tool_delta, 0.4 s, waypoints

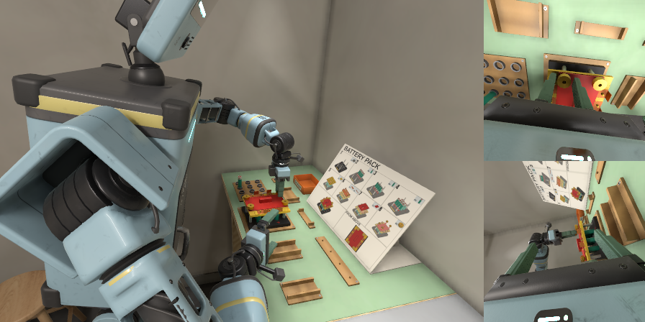R 95 503 635, 54 0 84, 2 100 -1, 110. L 151 533 914, 1 100 0, 10 0 -99, 32. Base. Camera 633, 0 40 92, 100 0 0

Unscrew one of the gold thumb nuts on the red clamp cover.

R500501500500500500500 L499500501500500601500 B500500500
